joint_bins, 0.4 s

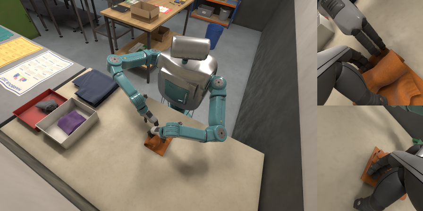R joints 116 27 -107 104 107 -43 -19, 482 -5 830, 1 -5 -100, 2 100 -5, 60, tips 15 9 124, 21 84 126, 4 84 125. L joints 81 29 -56 94 84 -87 -33, 537 91 834, 0 14 -99, -1 99 14, 70, tips 15 -5 125, 21 -89 126, 4 -89 125. Torso joints 156. Base. Camera 907 268 1684, -54 -29 -79, -55 83 7

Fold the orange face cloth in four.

127 128 128 128 127 129 128 160 128 128 128 128 128 128 128 128 128 129 128 127 129 127 127 129 185 128 128 128 128 128 128 128 128 128 128 128 128 128
